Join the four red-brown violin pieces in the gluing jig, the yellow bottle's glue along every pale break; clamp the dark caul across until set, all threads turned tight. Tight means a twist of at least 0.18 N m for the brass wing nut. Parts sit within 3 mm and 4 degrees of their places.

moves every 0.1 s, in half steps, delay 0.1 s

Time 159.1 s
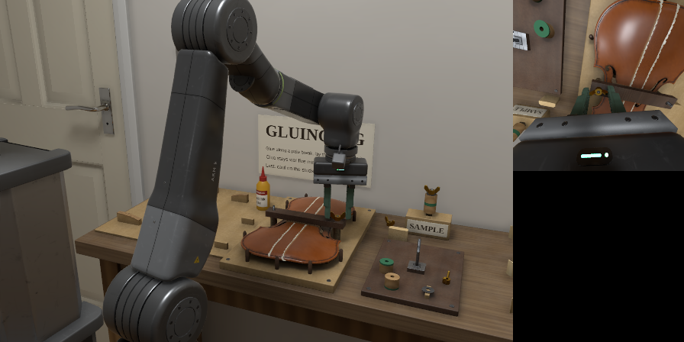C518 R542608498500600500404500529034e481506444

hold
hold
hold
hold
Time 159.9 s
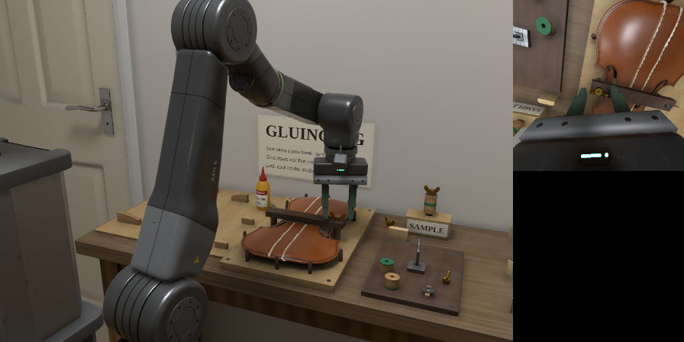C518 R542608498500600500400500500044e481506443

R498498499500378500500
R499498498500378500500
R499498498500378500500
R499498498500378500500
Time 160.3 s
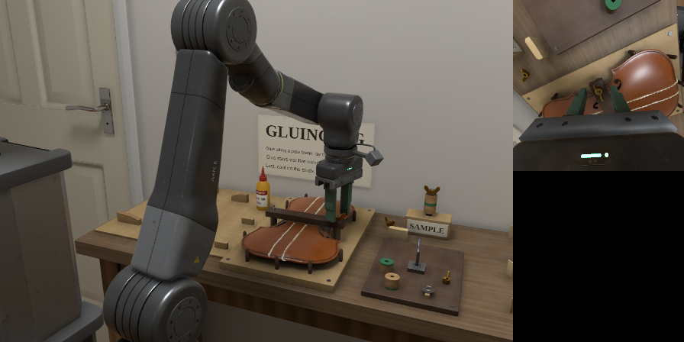C518 R542608498500600500447500415044e481506443

R498500499500380500500
R500500500500380500500
R500498500498378499500
R499498498498378499500
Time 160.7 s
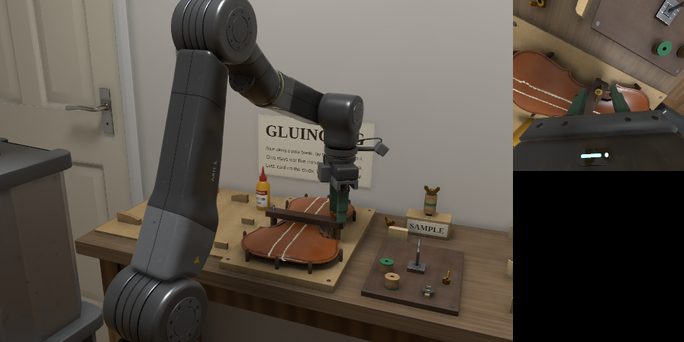C518 R542608498500600500533500406044e481506444

R498498499500378500500
R499498498500378500500
R499498498500406500460
R498500499500454500460
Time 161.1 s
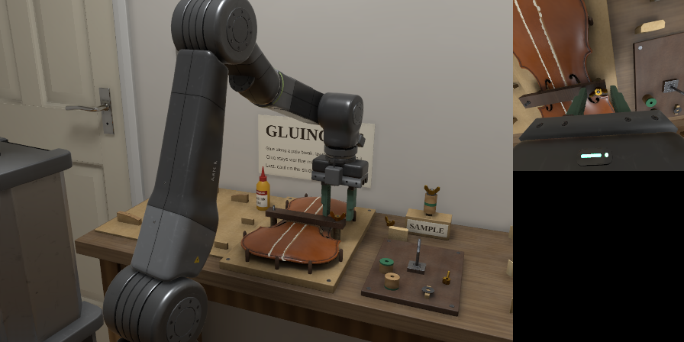C518 R542608498500600500589500455044e481506443

R500500500500488500460
hold
R499498498500500500462
hold
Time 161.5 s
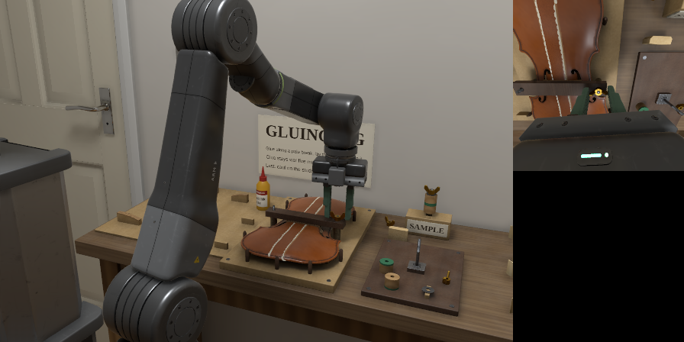C518 R542608498500600500594500466034e481506444

R499498498500526500500
R499498498500574500500
R499498498500610500500
R499498498500620500500
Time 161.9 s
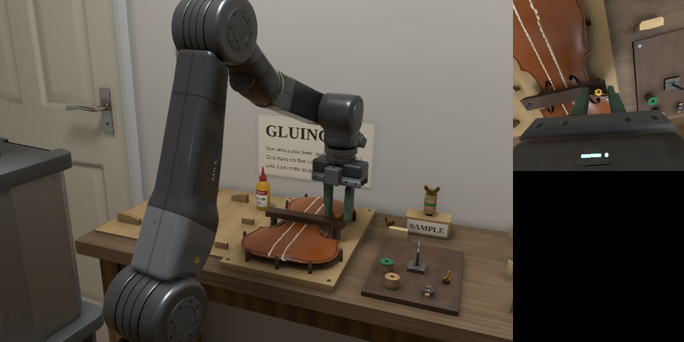C518 R542608498500600500576500435034e481506444

R499498498500622500500
R498498499500622500500
R498498499501622498500
R498498499501622498500
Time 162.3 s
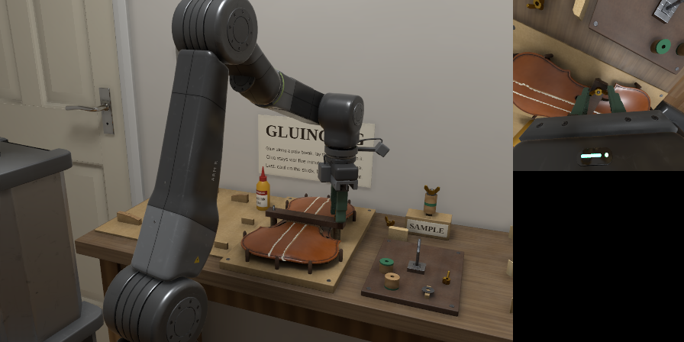C518 R542608498500600500497500400034e481506444

R498498499500622500500
R498498499502620501500
R498498499502620501500
R498498499500622500500
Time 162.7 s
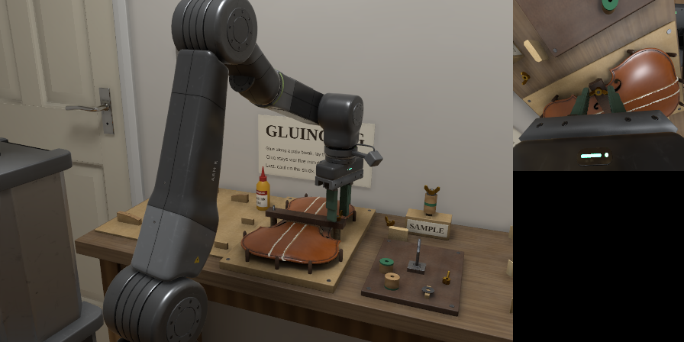C518 R542608498500600500414500449034e481506444

R498498499500622500500
R500498500501622498500
R500498500501596498500
R500498500501548498500
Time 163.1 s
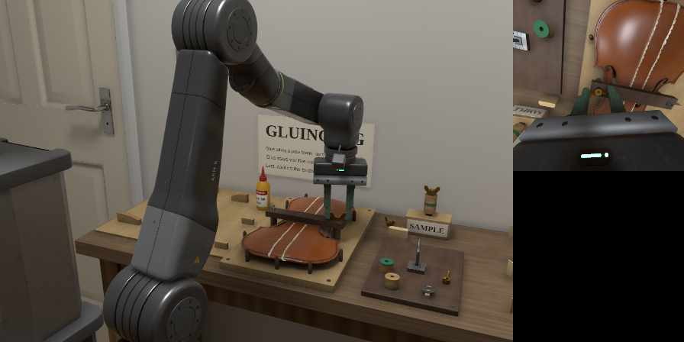C518 R542608498500600500403500523034e481506444

hold
hold
R500498500501498498510
hold
hold
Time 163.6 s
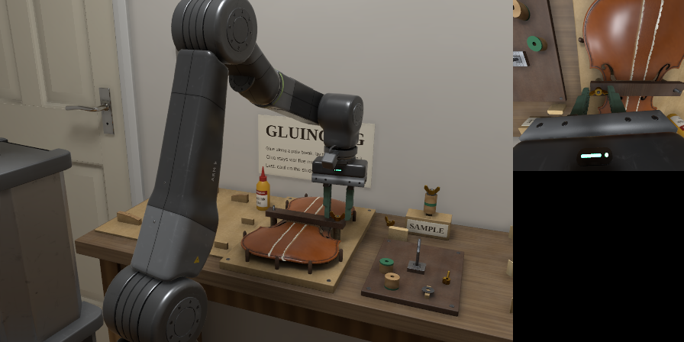C518 R541608498500600500406500534034e481506444

hold
R498498499500492500500
R498498499500450500500
R499498498500406500500
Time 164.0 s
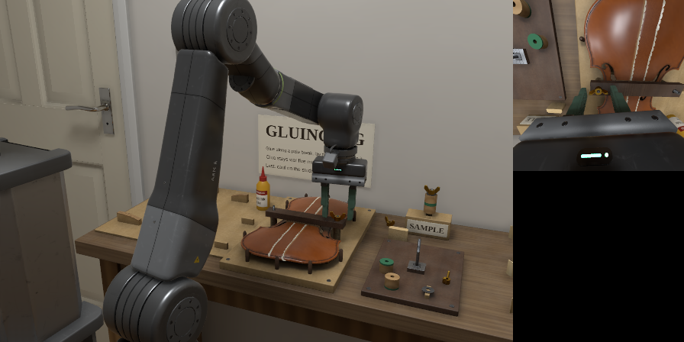C518 R542608498500600500402500520044e481506444

R499498498500384500500
R499500498500380500500
R500500500500378500500
R498498499500378500500
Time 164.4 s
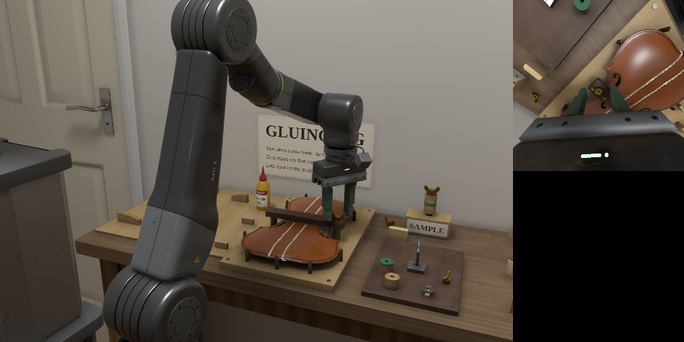C518 R542608498500600500415500447044e481506443

R499498498500380500500
R499498498500380500500
R500500500500380500500
R498500499500380500500
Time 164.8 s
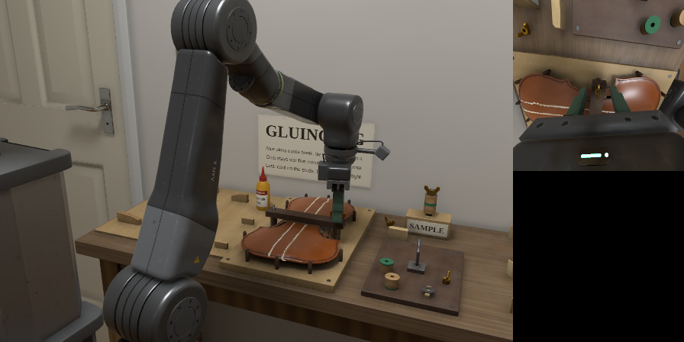C518 R542608498500600500488500401044e481506443

R499498498500378500500
R499498498500378500500
R498498499500380500500
R498498499500380500500
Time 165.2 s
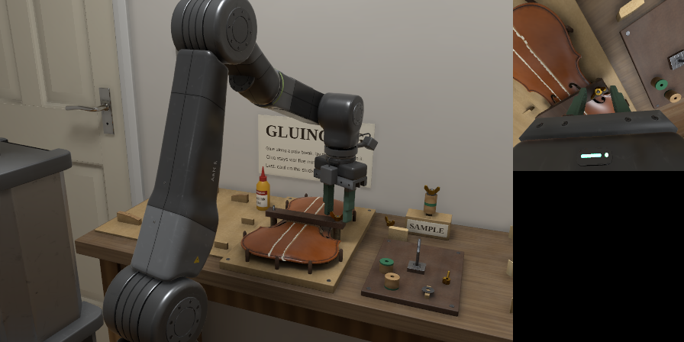C518 R542608498500600500577500437044e481506443

R498498499500378500500
R501500498500378500500
R501500498501380498500
R498498499501380498500
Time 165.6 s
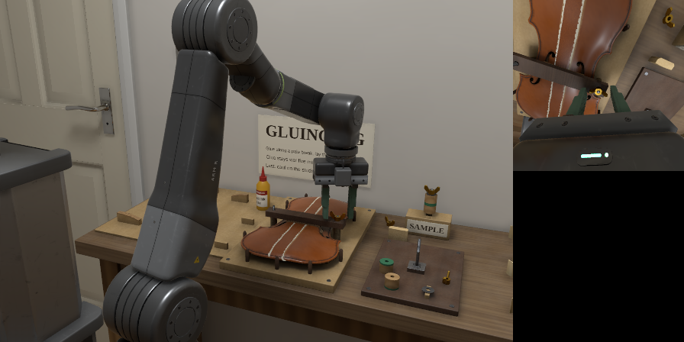C518 R542608498500600500598500520044e481506443

R498498499500380500500
R498498499498388499464
R499498498500428500500
R499498498500472500500
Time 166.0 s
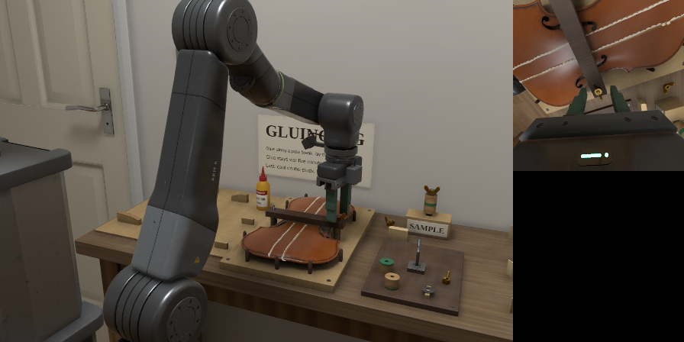C518 R541608498500600500558500582041e481506444

hold
hold
hold
R498500499500510500500
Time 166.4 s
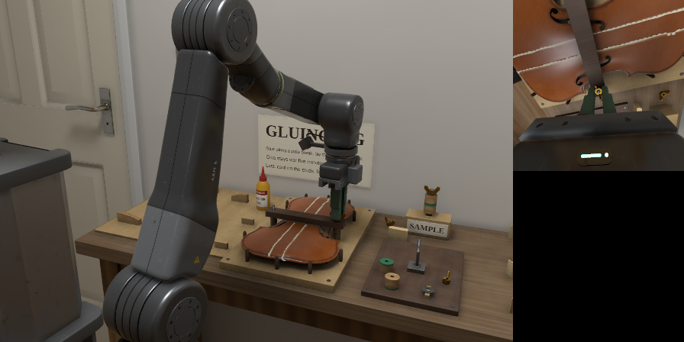C518 R542608498500600500556500583013e481506444

R498500499500550500500
R498500499501594498504
R498500499501616498500
R500498500502620501500
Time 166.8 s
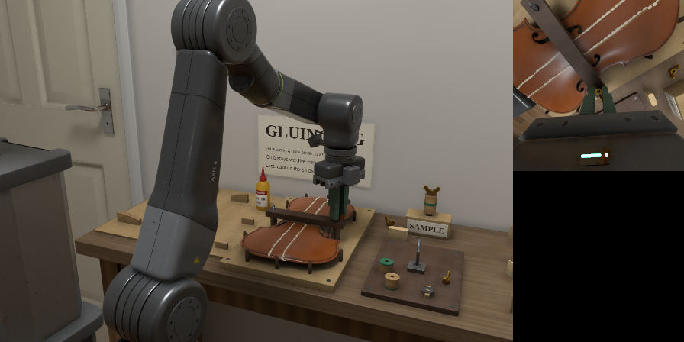C518 R542608498501600500587500549013e481506443

R500498500502620501500
R500498500500622500500
R498498499500622500500
R498498499500620500500
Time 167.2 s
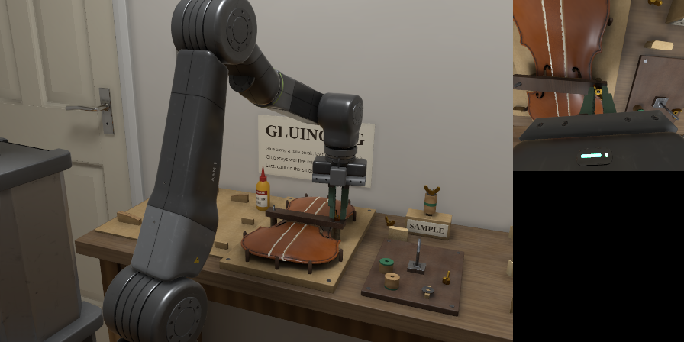C518 R542608498500600500588500452013e481506444

R498498499500620500500
R500498500501622498500
R500498500502622499500
R500498500502620499500
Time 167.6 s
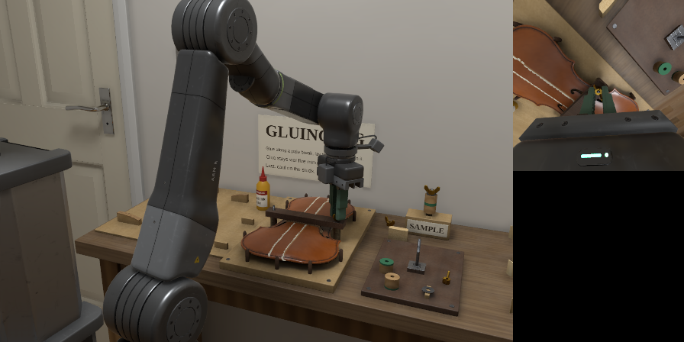C518 R542608498500600499529499404013e481506444

R498498499502620501500
R498498499500622500500
R498498499500622500500
R500498500500616500500
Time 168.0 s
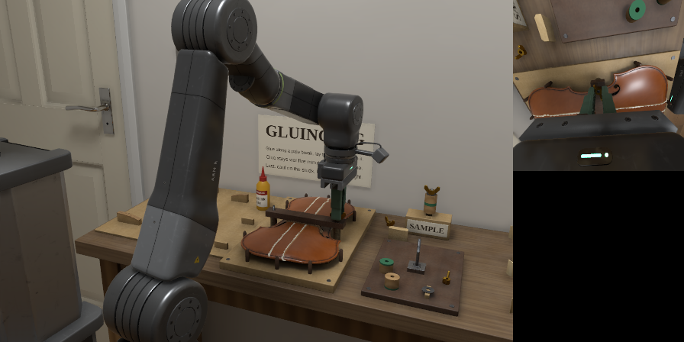C518 R542608498500600500435500424013e481506444

R500498500500590500500
R500498500501564498500
R500498500501552498500
R500498500502548499500
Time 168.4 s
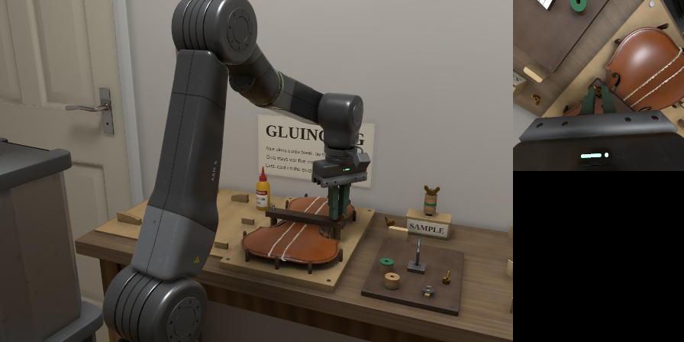C518 R542608498500600499406500465013e481506444

R498498499502546501500
R498498499500548500500
R498498499500548500500
R500498500500548500500
